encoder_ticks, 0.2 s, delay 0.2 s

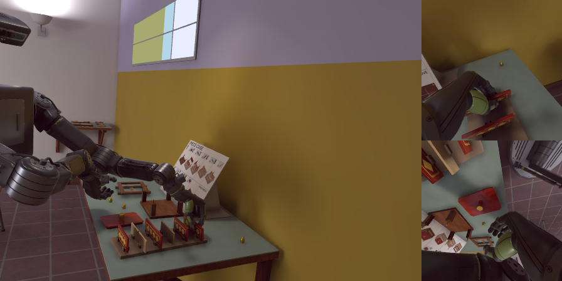R joints 68 6 -96 105 -132 44 47, 349 231 143, 33 94 -13, -28 -3 -96, 30, tips 15 24 124, 21 69 125, 4 69 125, -12 70 122, -28 72 109. L joints 49 17 -42 62 14 -60 74, 690 174 51, 22 -30 -93, -82 -58 -1, 2, tips 15 -37 125, 22 -53 125, 4 -54 125, -10 -40 66, -22 -39 59. Torso joints 454. Base. Camera 771 -912 535, -6 99 -15, 99 7 10
2825,2120,952,3247,542,2544,2577,30,15,24,124,21,69,125,4,69,125,-12,70,122,-28,72,109,2601,2238,1569,2750,2207,1365,2891,2,15,-37,125,22,-53,125,4,-54,125,-10,-40,66,-22,-39,59,454,0,0,2048

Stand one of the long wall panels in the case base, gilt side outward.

2825,2120,952,3247,542,2544,2577,31,15,24,124,21,69,125,4,69,125,-12,70,122,-27,72,109,2603,2238,1570,2750,2208,1362,2890,1,14,-49,121,21,-50,124,5,-48,122,-10,-40,66,-22,-39,60,454,0,0,2048
